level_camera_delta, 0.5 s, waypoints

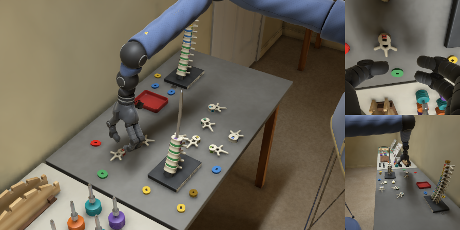R -180 1091 1194, -11 98 -18, 71 -5 -70, 46, tips 0 -35 159, 15 34 160, -15 33 161. Base. Camera 1183, 0 62 78, 100 0 0

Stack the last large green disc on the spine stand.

R426550438508506496501t500499500i500500500m500500500 B500500500
